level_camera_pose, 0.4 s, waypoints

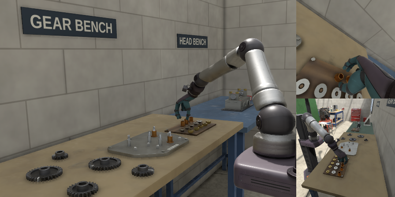R 179 332 1578, 0 100 0, -69 0 72, 41, tips 15 19 124, 24 75 126, 6 75 126, -10 40 66, -21 39 59. Base. Camera 1241, 0 14 99, 100 3 0
R545583644500600500431500572041t500500500i500500500m500500500r500500500l500500500 B500500500

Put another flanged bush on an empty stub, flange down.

R544583644500600500431500572041r500500499l500500499 B500499500
